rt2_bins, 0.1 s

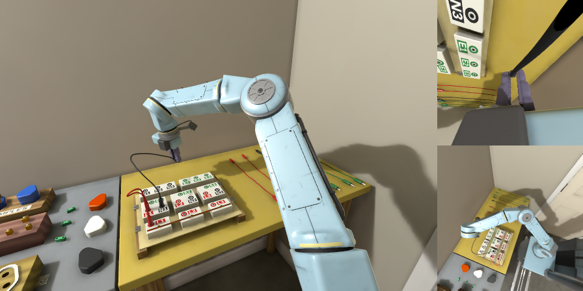R 639 96 103, 9 -16 -98, 85 52 0, 10. Camera 0 198 426, 84 -35 -41, -39 -92 -4

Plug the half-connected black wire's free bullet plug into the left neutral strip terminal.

0 123 136 128 141 135 128 254
